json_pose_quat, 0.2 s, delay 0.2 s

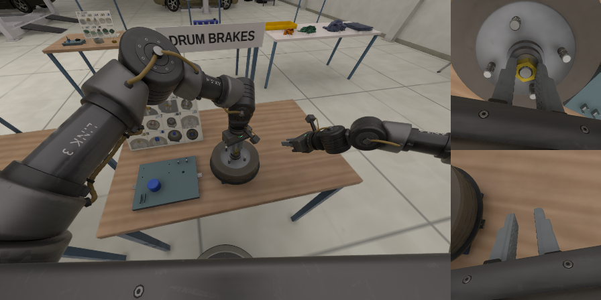R 577 -289 135, 60 36 -72, 51 -86 0, 22. L 541 -56 130, 0 0 -100, -48 88 0, 23. Base. Head -1 51. Camera 127 -2 644, 63 -1 -78, -2 -100 0
{"right": {"position": [0.577, -0.289, 0.135], "rotation": [0.100, -0.894, -0.244, -0.364], "gripper": 0.022}, "left": {"position": [0.541, -0.056, 0.130], "rotation": [0.001, 0.247, -0.969, -0.001], "gripper": 0.023}, "base": [0.000, 0.000, 0.000], "head": [-0.020, 0.891]}

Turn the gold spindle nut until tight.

{"right": {"position": [0.577, -0.289, 0.136]}, "left": {"position": [0.541, -0.056, 0.129], "rotation": [-0.003, 0.246, -0.969, 0.000], "gripper": 0.036}}
